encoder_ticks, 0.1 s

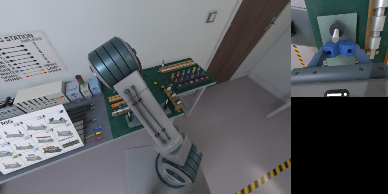R joints -49 36 -31 131 49 24 54, 404 139 69, 0 0 -100, 97 23 0, 70. Torso joints 566. Base. Head -9 52. Camera -1 139 771, 61 -9 -78, -15 -99 0
1495,2463,1700,3541,2602,2318,2661,70,566,0,0,2048,1951,2635

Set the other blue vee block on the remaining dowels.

1503,2468,1710,3542,2611,2310,2653,60,566,0,0,2048,1953,2635
